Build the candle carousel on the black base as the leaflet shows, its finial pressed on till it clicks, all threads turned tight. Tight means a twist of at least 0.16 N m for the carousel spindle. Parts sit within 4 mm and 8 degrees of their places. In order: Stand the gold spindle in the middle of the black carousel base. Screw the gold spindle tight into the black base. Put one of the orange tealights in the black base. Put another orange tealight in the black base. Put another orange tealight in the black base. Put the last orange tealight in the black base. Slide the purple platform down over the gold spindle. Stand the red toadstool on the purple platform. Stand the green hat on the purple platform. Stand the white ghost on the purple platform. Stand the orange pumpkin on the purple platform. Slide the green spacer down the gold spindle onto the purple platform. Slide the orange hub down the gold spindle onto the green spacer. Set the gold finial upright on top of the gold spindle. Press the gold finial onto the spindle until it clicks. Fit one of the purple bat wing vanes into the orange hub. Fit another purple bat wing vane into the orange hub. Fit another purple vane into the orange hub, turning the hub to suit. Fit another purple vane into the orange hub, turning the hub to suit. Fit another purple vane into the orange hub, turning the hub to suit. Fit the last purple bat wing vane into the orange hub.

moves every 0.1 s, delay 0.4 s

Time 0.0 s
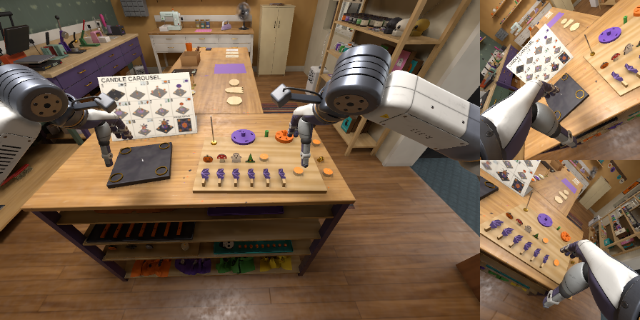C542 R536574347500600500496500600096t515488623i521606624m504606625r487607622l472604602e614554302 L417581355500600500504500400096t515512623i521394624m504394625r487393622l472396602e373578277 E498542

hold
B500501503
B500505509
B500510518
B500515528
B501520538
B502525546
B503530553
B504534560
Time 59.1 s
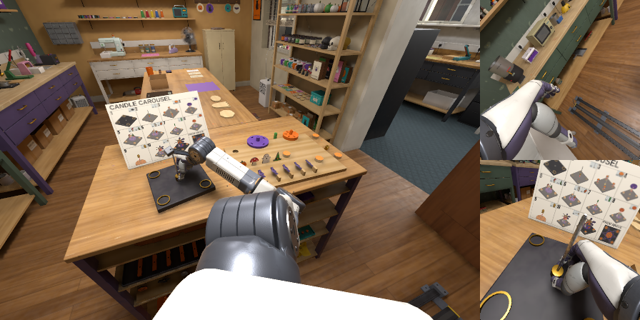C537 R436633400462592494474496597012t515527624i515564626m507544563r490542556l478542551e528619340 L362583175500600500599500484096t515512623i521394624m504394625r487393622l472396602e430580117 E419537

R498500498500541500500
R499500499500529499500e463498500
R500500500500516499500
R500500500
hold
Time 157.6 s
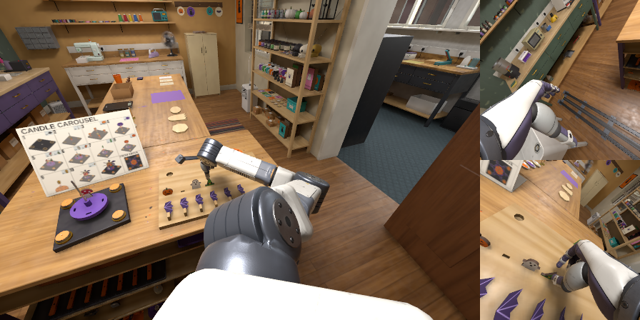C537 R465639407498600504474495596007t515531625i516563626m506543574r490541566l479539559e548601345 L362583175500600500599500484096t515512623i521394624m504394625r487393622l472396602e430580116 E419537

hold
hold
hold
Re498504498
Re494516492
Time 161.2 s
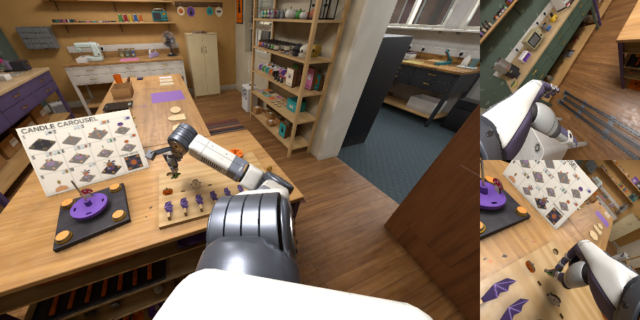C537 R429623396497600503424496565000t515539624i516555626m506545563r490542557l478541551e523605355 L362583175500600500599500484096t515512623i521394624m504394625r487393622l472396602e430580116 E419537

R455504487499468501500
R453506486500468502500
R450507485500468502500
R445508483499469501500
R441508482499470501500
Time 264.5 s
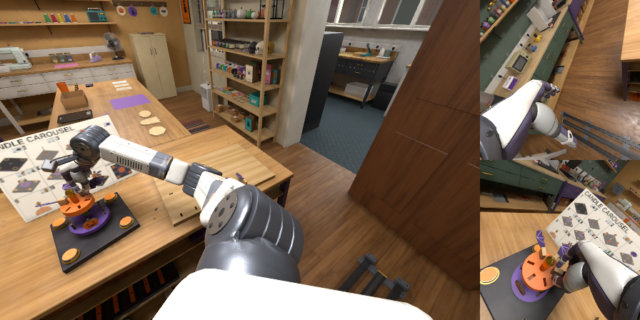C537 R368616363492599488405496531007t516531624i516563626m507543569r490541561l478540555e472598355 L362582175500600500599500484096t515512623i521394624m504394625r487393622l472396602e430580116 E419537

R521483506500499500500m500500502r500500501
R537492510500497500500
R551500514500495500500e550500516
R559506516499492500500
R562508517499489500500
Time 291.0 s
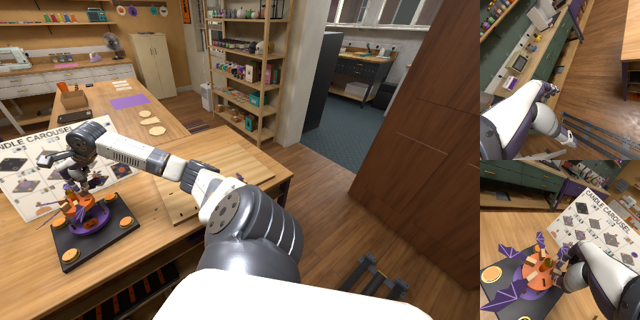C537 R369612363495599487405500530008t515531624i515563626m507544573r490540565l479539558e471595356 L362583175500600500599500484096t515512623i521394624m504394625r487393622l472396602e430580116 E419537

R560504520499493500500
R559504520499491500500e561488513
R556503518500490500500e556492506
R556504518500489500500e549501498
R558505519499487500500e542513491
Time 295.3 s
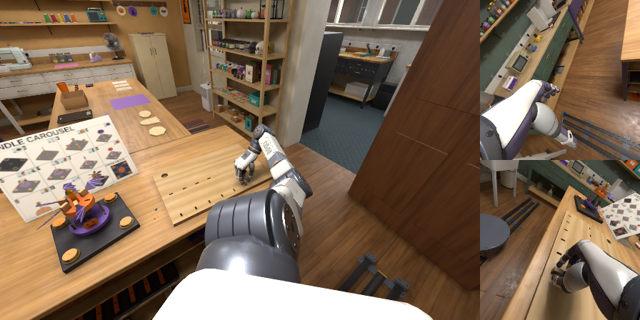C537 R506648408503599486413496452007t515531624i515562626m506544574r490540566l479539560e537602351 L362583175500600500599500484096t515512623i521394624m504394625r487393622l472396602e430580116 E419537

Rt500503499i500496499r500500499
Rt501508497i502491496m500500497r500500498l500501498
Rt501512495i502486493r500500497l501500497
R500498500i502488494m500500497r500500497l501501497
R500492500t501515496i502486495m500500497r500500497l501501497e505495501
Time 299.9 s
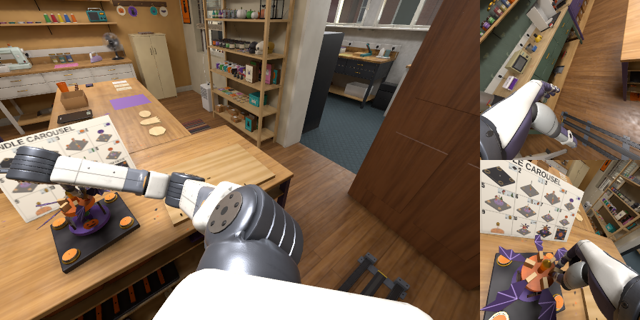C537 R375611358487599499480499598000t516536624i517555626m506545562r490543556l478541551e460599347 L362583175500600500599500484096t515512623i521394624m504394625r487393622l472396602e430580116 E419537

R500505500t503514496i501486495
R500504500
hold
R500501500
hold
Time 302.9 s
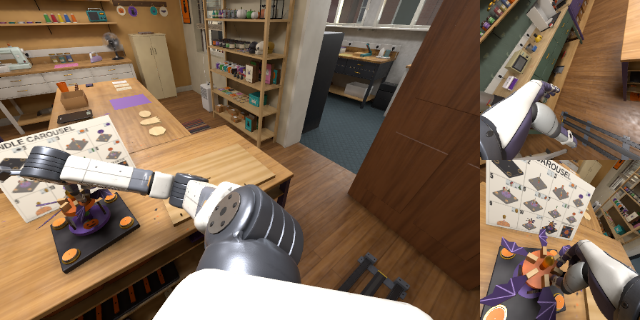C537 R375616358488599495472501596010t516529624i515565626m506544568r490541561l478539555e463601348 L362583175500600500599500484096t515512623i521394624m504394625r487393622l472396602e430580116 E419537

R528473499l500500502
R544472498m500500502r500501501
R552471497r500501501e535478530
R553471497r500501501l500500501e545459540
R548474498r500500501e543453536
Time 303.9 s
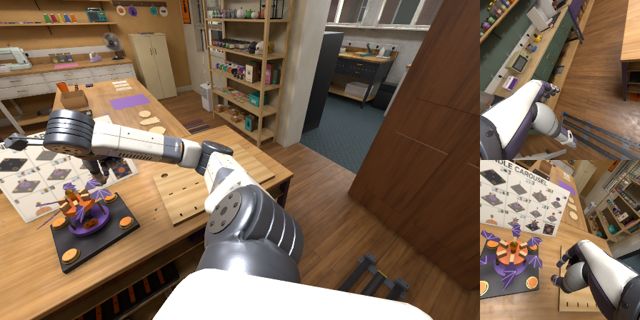C537 R404592356488599496472500596009t515530624i515564626m507544574r490540566l478539560e484582366 L362582175500600500599500484096t515512623i521394624m504394625r487393622l472396602e430580116 E419537

hold
hold
hold
hold
hold
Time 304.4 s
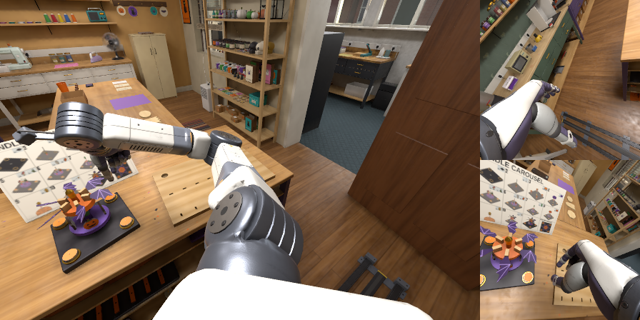C537 R408591356488599495472501596009t515530624i515564626m507544574r490540566l478539560e487579368 L362583175500600500599500484096t515512623i521394624m504394625r487393622l472396602e430580116 E419537

hold
hold
hold
hold
hold
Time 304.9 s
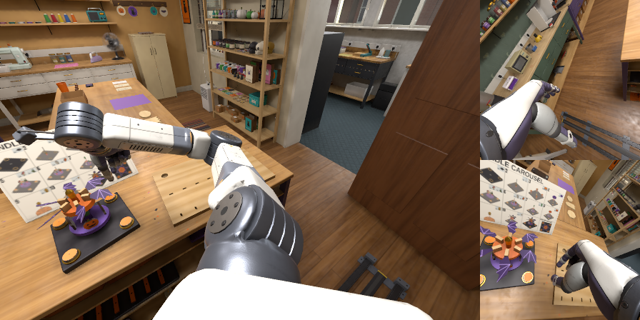C537 R408591356488599495472501596009t515530624i515564626m507544574r490540566l478539560e487579368 L362583175500600500599500484096t515512623i521394624m504394625r487393622l472396602e430580116 E419537

hold
hold
hold
hold
hold
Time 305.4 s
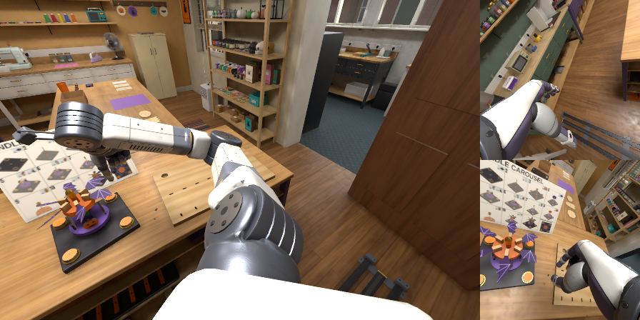C537 R408591356488599495472501596009t515530624i515564626m507544574r490540566l478539560e487579368 L362583175500600500599500484096t515512623i521394624m504394625r487393622l472396602e430580116 E419537

done
